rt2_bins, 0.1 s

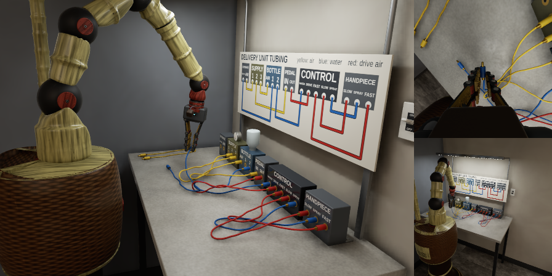R 516 226 114, -11 8 -99, 84 -52 -13, 13. Base. Camera 128 -1084 516, 32 91 -26, 94 -33 2

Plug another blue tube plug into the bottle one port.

0 140 115 129 132 133 100 255 128 128 128
